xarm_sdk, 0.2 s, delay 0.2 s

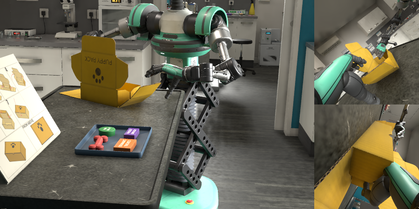R 569 -109 47, 91 1 -41, -1 100 1, 0, tips 17 36 108, 20 50 108, 6 45 63, -10 43 56, -22 42 51. L 538 256 106, 13 -67 -73, 0 74 -68, 96, tips 16 11 123, 21 -104 125, 4 -101 125, -12 -100 123, -28 -96 106. Base. Camera 2000 1317 484, -78 -57 -25, -59 81 2
right.set_servo_cartesian([568.9, -109.0, 46.9, 178.8, 65.9, 179.2])
right.set_gripper_position(0)
right.move_thumb(16.8, 36.3, 107.5)
right.move_index(19.6, 49.7, 108.0)
right.move_middle(6.3, 45.4, 62.7)
right.move_ring(-10.5, 42.5, 55.6)
right.move_little(-21.9, 41.6, 50.8)
left.set_servo_cartesian([537.8, 255.6, 106.3, -137.2, 5.7, -175.1])
left.set_gripper_position(850)
left.move_thumb(15.8, 10.6, 123.3)
left.move_index(20.6, -104.5, 124.6)
left.move_middle(4.1, -101.3, 125.5)
left.move_ring(-12.4, -100.2, 122.8)
left.move_little(-27.9, -95.7, 106.4)
base.move(0.0, 0.0, 0.0)

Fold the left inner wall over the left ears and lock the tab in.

right.set_servo_cartesian([570.0, -110.1, 40.0, 179.3, 68.3, 179.8])
right.set_gripper_position(3)
right.move_thumb(19.9, 58.0, 92.3)
right.move_index(23.6, 31.6, 92.7)
right.move_ring(-10.2, 42.4, 55.6)
right.move_little(-21.2, 40.8, 51.6)
left.set_servo_cartesian([545.1, 266.6, 95.5, -139.5, 5.7, -175.5])
left.set_gripper_position(797)
left.move_thumb(14.8, 4.1, 124.8)
left.move_index(20.6, -100.5, 124.9)
left.move_middle(4.0, -101.9, 125.5)
left.move_ring(-12.5, -101.3, 121.4)
left.move_little(-27.5, -100.8, 104.3)
base.move(0.0, 0.1, 0.0)
